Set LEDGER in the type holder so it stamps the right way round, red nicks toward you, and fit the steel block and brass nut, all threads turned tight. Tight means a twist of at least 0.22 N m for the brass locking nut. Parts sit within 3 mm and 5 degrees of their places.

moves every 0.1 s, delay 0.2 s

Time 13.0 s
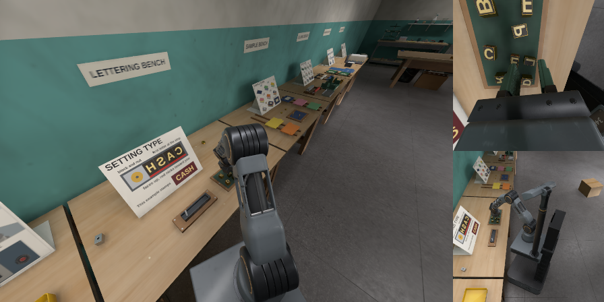C541 R507667391526595516588483456034e508562323

R499501501494484506500
R498501501495484506500
R499501501497484506500
R499500502499483506500
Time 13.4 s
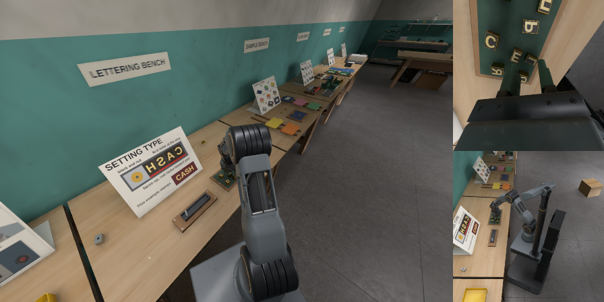C541 R506667391515598511597487481034e511562323

R498500502502484506500
R498500502504484507500
R498500502505483508500
R498500502505484507500
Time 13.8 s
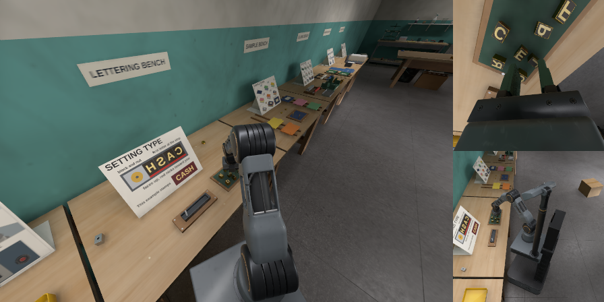C541 R505668391503599514600496506034e513562323

R498500502506484506500
R498500502508484505500
R499499502510485505500
R499499502510486504500
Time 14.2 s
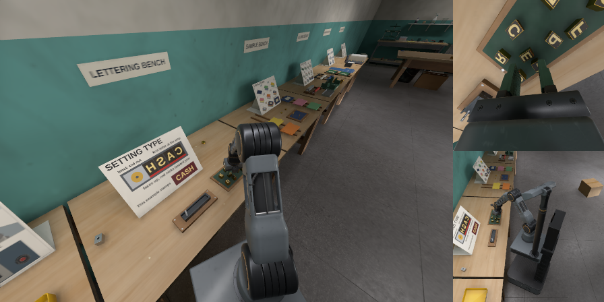C541 R504668392489597521595504531034e516560322

R499500502510486504500
R499500502510486504500
R499499502509488503500
R499499502508490502500
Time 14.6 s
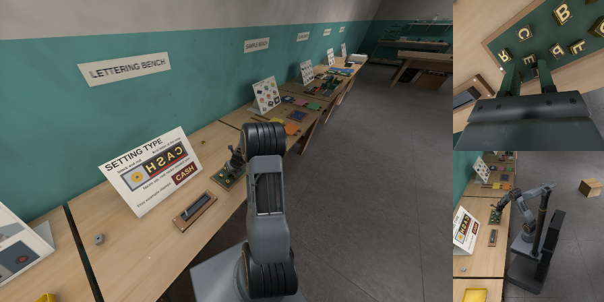C541 R504668393477592532586504551034e518559321

R499499502506492502500
R499500501504495501500
R499500500502497501500
hold
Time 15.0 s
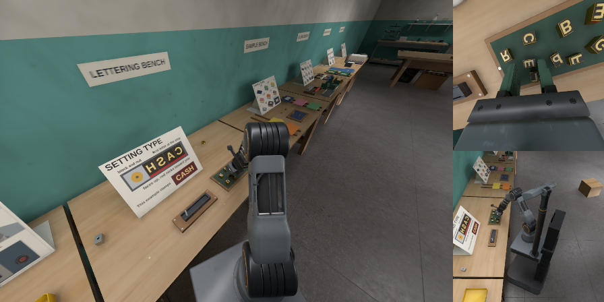C541 R503667394469587538578500562034e520559321

hold
R498505502
R496511504
R495513504
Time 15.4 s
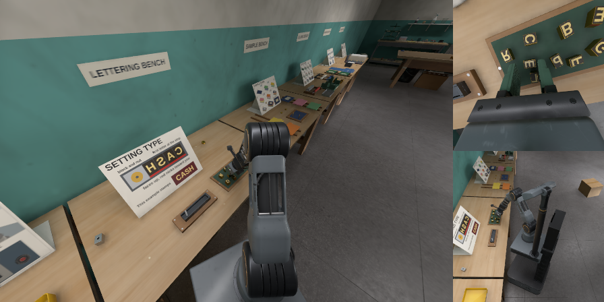C541 R503667394468587539577500564034e521559321

R497512503
R499511501
R500510501
R500506500
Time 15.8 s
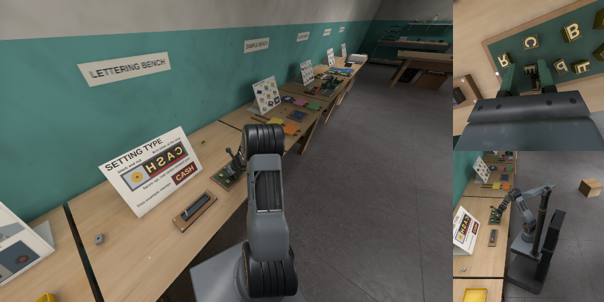C541 R502673396468587539577500564034e520562325

hold
hold
R500500500499499500481
hold
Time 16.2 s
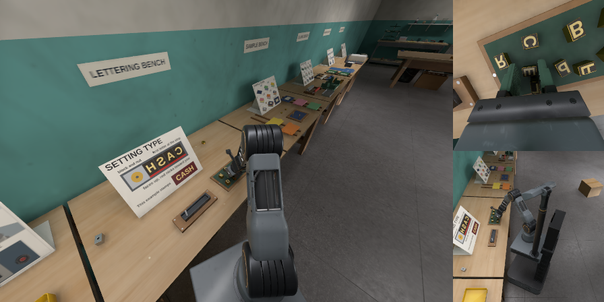C541 R502675396468587539577500564034e520564326

hold
hold
hold
hold
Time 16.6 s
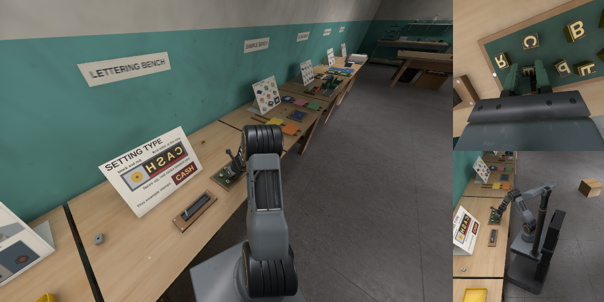C541 R502675396468587538577501564025e520564327

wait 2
R500491500
R499481500
R497471499
R494468496499501500500
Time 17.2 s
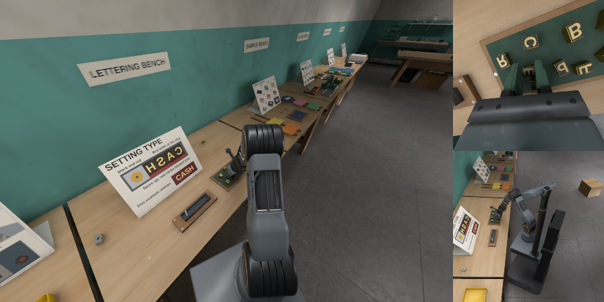C541 R502672396468587538577500564024e520563325

R487478489494504501500
R480490483489507502500
R474500478486510502500
R472504475485511502500
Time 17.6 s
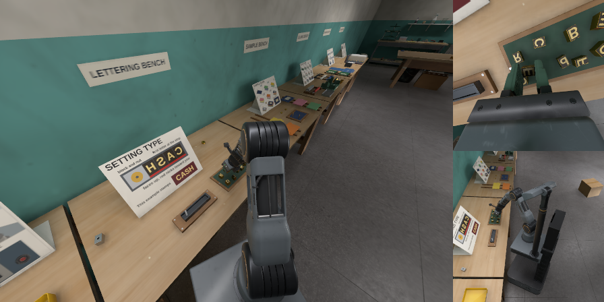C541 R497662392468589534579505561024e518557318

R473504473486512500500
R476504472486513499500
R479504473487513497500
R481504473488514495500
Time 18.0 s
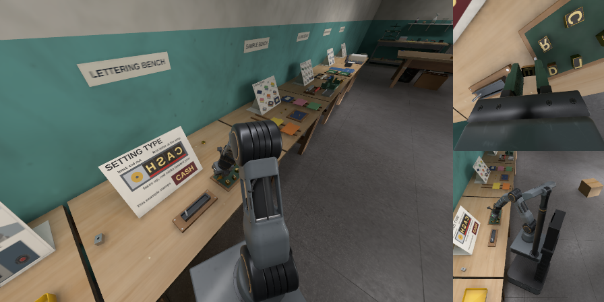C541 R485663381472594519588517544024e513555315

R484503474490514493500
R487502475491515492500
R489501477493516491500
R491501478495515491500
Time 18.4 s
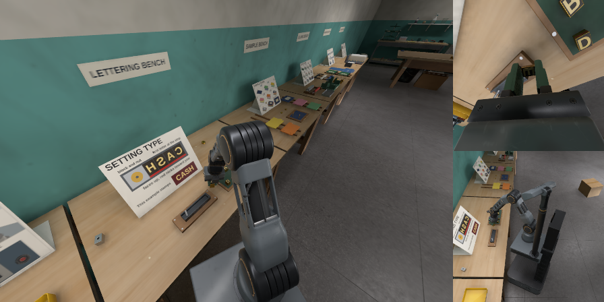C541 R477665369483598507597515521024e507554312

R492500480498515491500
R493499482500516490500
R495498483502516490500
R495498485504516490500
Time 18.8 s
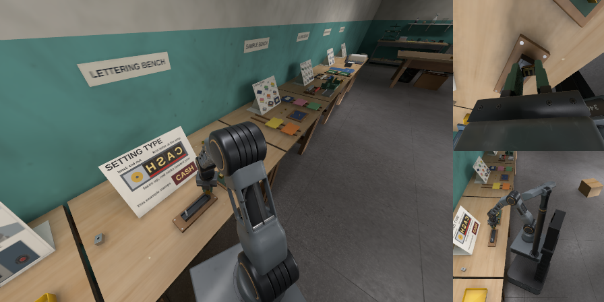C541 R473665360499600504600501497024e502553308

R495497488505516491500
R496496489507515492500
R496495491509515493500
R495494493511514494500
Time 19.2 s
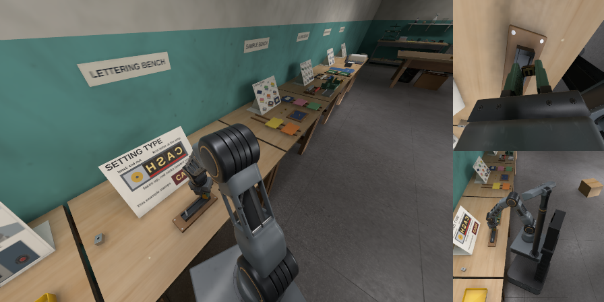C541 R471664354515598509595488473024e498553304

R494494494512513495500
R494493495513513496500
R494493496514513498500
R493493497514511500500
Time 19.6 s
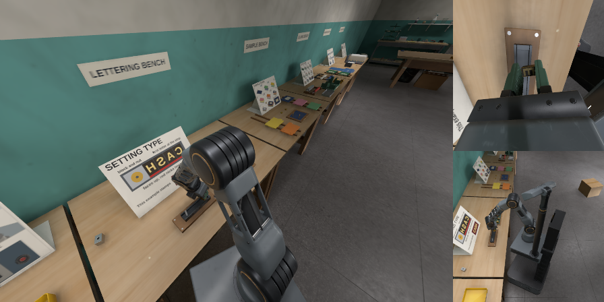C541 R469662351525595520588486454024e495552300

R494495498513509500500
R496499499511508500500
R497507499506505500500
R498513499
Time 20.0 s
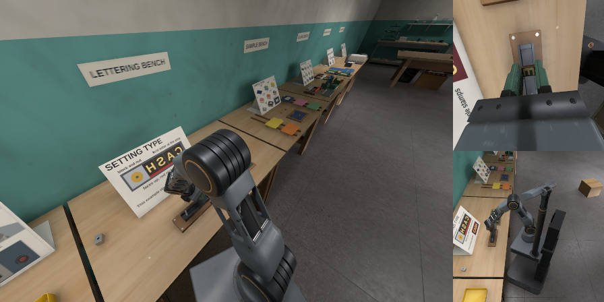C541 R466659349532588535577498436024e493551296

R499509500
R500502500
hold
hold
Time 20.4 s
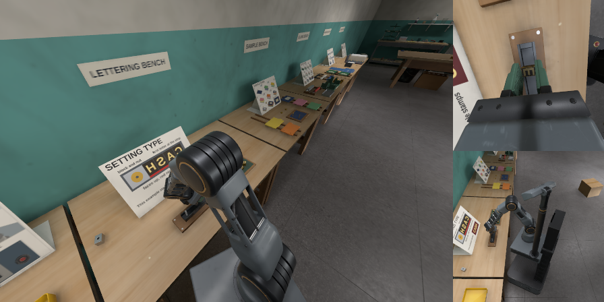C541 R465663349533587537575500434024e489553297

R500507501500500501500
R500513502
R500514502
R500512500
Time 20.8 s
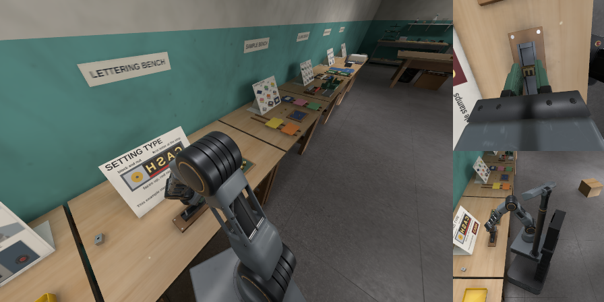C541 R465665349532587537575500434024e489554298

R500510500
R500508500
R501505500
hold
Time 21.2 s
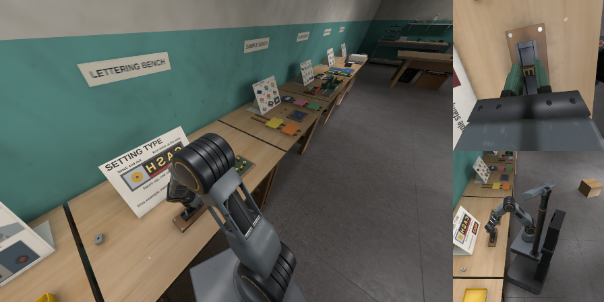C541 R465670350532587537575501434024e486556301

hold
R500500499500501500510
R500500499500501500508
hold
hold
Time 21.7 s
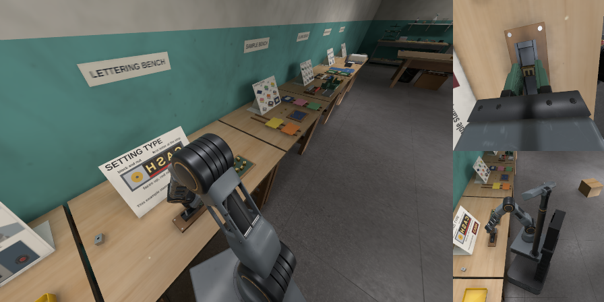C541 R465671350532587537575501433024e485557301

hold
hold
R500500501
hold
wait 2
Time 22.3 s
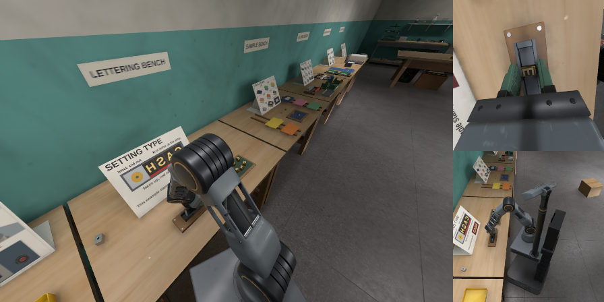C541 R465671350532587537575501433032e485557301

R500492500
R501484501
R508481508
R515484518500502500500
R523491527500503500500
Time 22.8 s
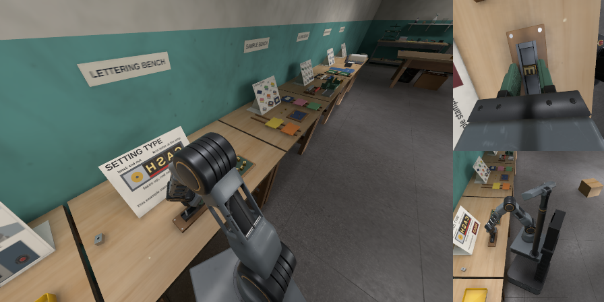C541 R465668350532587537575501433032e487555300

R530497533500504500500
R533500535500504499500
R534501535500504499500
R535501534500504500500
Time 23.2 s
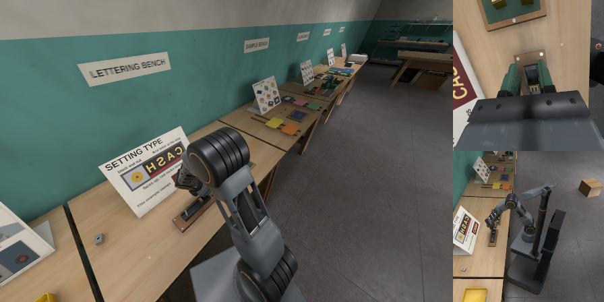C541 R475663361533587536572501430032e494554303

R536501532500504500500
R537500531500504500500
R536501530500503500500
R531503525500503500500
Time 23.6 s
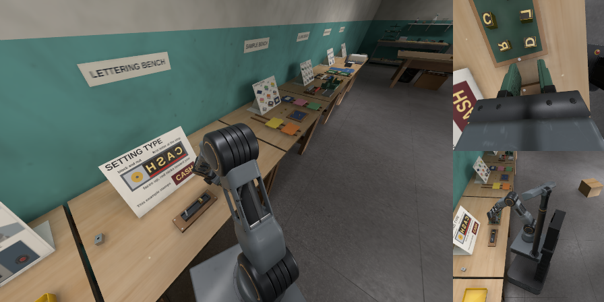C541 R491663376536587533567500426032e500556311

R524504519500503500500
R515508512
R508510506
R503507502
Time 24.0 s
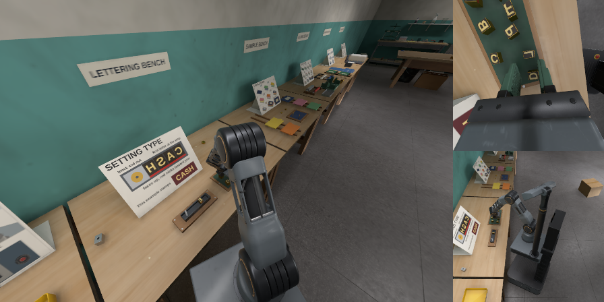C541 R505664387537588531564500423032e505559317

hold
hold
R502505502500501500500
R505511505500502500500
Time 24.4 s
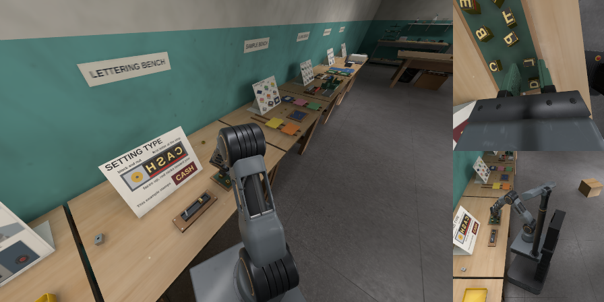C541 R507667389537587531563500423032e506560320

R505514505500502500500
R503513504
R502512501
R501510500
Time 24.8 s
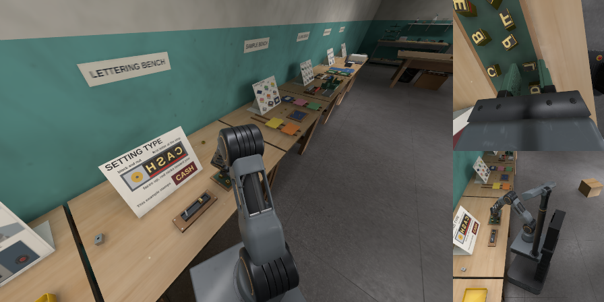C541 R508671390538587530562500421032e506563323

R500506500
hold
hold
R500500500500501500483
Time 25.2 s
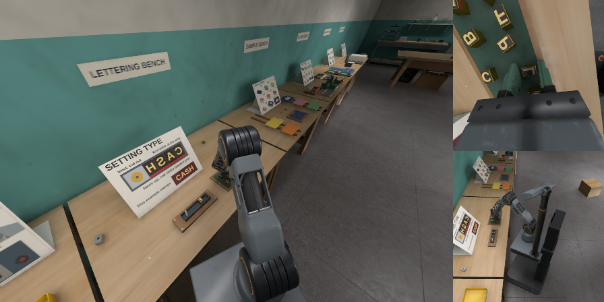C541 R509675390538587530561500421032e505566325

hold
hold
hold
hold
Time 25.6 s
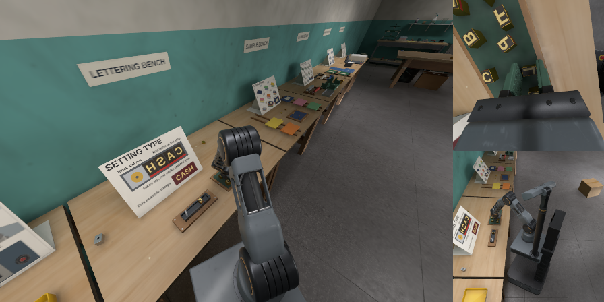C541 R509675391538587530561500421025e505566325

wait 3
R500491500
R500482499
R498473498
R494469496500499500500
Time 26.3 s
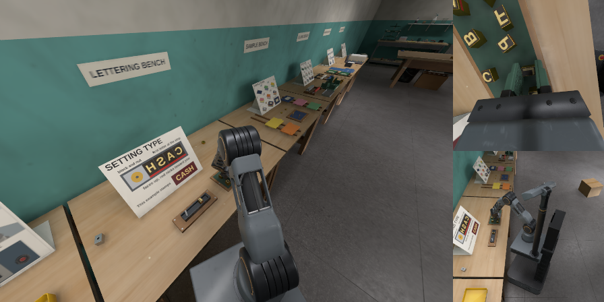C541 R509675390539587529561500421024e505565325

R484473488500498499500
R472481479500496499500
R464489472500495500500
R462493469500495500500
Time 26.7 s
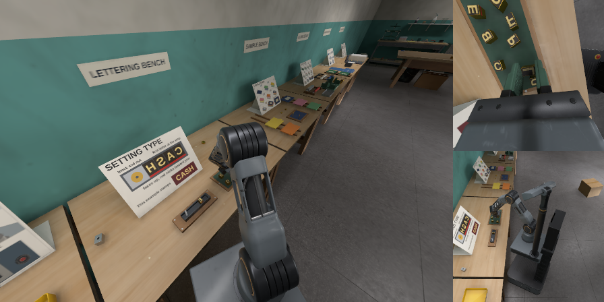C541 R507663389538587530562500421024e506558317

R462497467500495500500
R463499466500495500500
R464501465500495501500
R466503465500495501500
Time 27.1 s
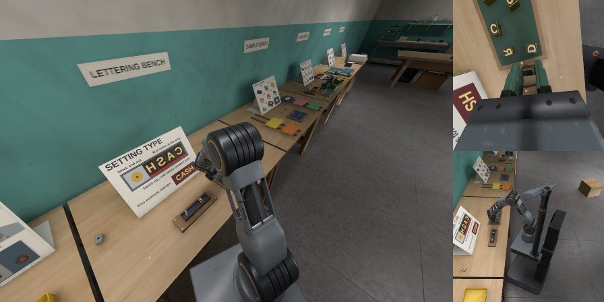C541 R489658374536587534568500427024e500554308

R472505470499496500500
R478508476499496500500
R486512485
R493512493
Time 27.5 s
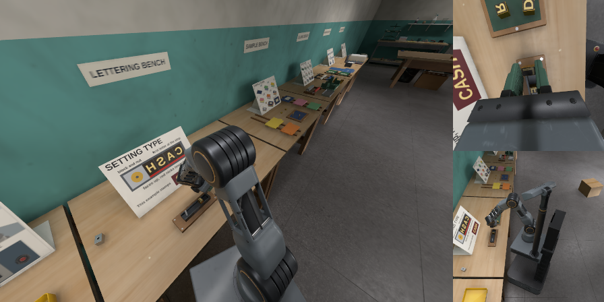C541 R474659360533587536573500432024e495552301

R498507498
R500502499
hold
hold
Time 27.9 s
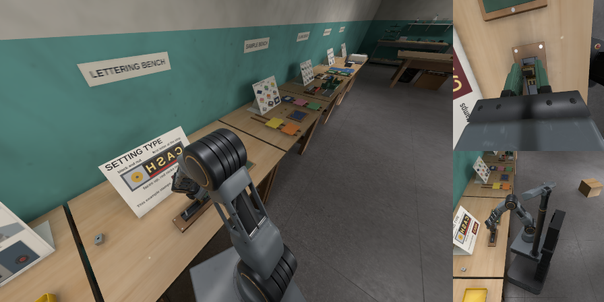C541 R470664355532587537575500433024e491554301

R500505500
R499510499501499500500
R499512499
R500511499
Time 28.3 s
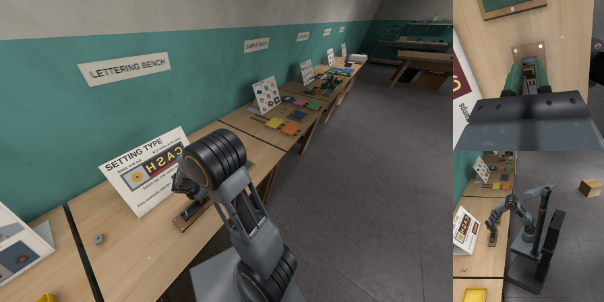C541 R470664355532587537575500434024e491554301

R501509500
R501508501
R502505502
R503502503
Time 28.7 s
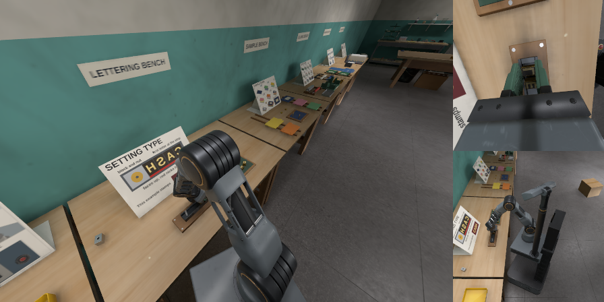C541 R470670355532587538575501434024e488556303

hold
hold
R501500501500500499510
R501500501500500499508
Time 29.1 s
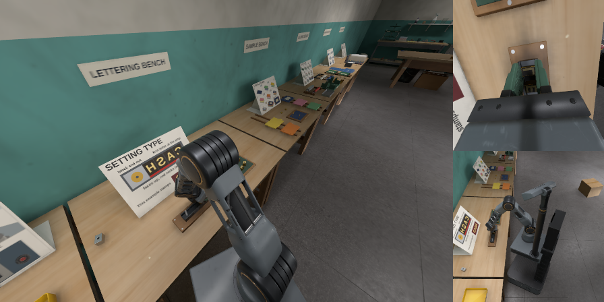C541 R471671356532587537575501434024e488557304

hold
hold
hold
hold
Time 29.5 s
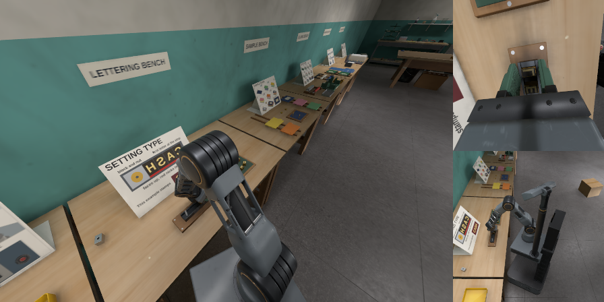C541 R471671356532587537575500434034e488557304

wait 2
R500491500
R502483501
R509481509500502501500
R518484519500503500500
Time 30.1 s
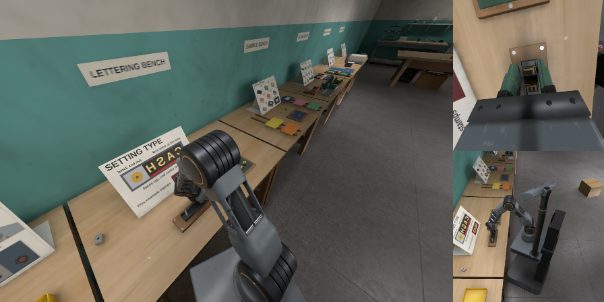C541 R471668356532587538575500434032e489556304

R527491528499504500500
R534498533499505500500
R537501534500506500500
R536501532500505500500
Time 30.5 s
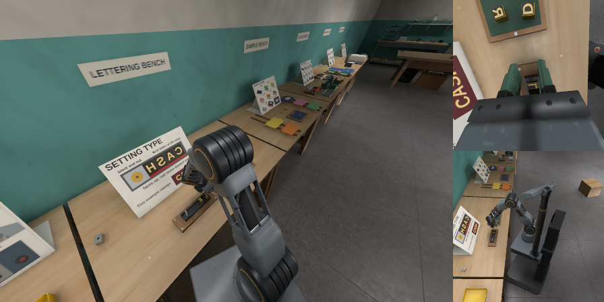C541 R480663366534587535572500430032e495554304

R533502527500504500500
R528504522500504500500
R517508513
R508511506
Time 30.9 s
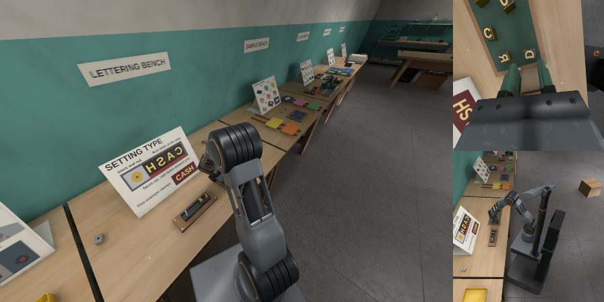C541 R496664379536588532566500425032e501556312

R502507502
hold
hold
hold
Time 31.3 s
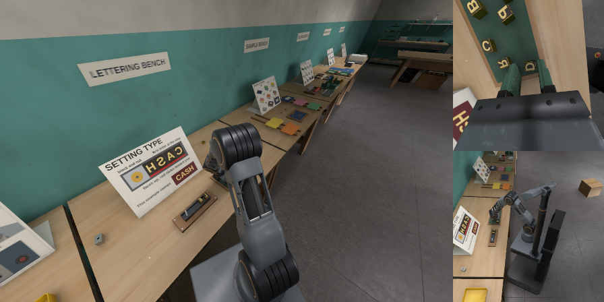C541 R499667381536588531565500424032e502558316

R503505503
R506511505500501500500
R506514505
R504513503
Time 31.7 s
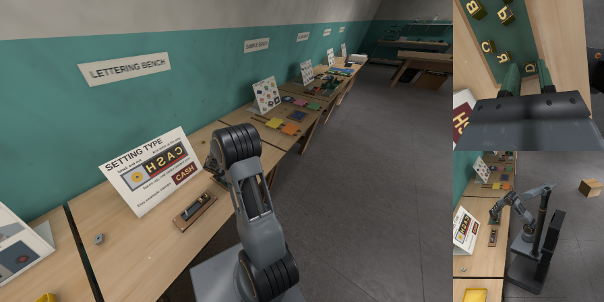C541 R500669382537588532565500424032e502559317

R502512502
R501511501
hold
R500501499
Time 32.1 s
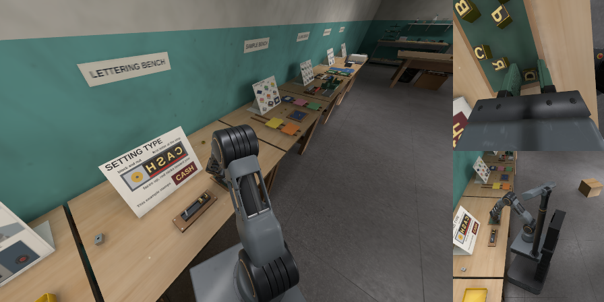C541 R502674383537588531565500424032e502562321

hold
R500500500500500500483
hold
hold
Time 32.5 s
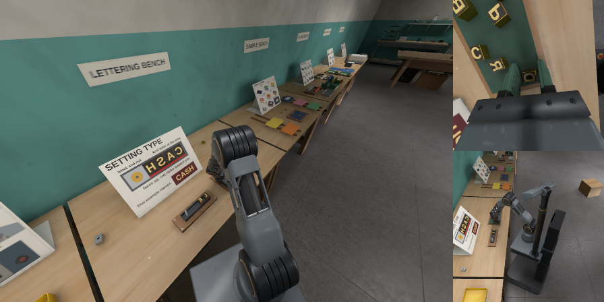C541 R502675383537588531565500424032e502563322

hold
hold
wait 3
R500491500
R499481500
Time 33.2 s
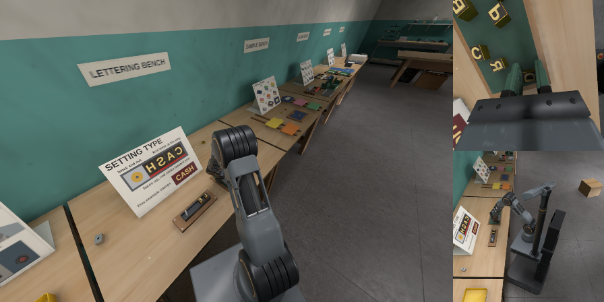C541 R502675383537588531565500424025e502563322

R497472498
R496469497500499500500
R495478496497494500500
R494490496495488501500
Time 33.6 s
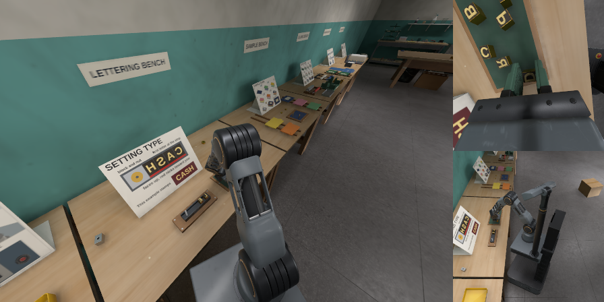C541 R501668383537588531565500424025e503559317

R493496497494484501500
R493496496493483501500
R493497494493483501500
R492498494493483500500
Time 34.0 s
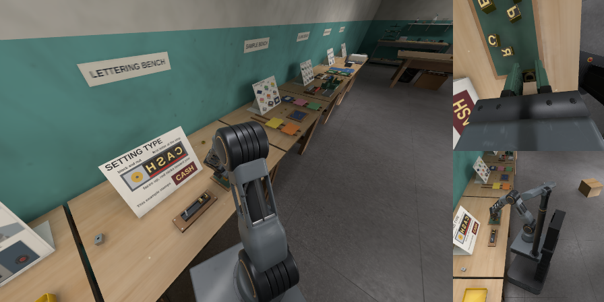C541 R499662381531590531576496436025e505555312

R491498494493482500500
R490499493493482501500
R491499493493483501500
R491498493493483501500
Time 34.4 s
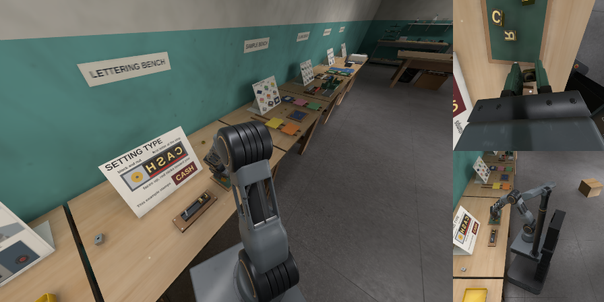C541 R495660379524593529589491456025e506553310

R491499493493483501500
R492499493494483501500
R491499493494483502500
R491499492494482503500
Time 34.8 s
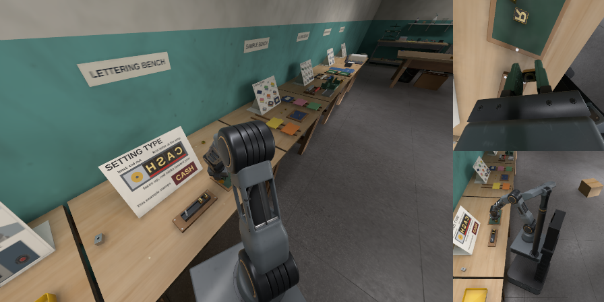C541 R491660375514596523598489486025e506552309

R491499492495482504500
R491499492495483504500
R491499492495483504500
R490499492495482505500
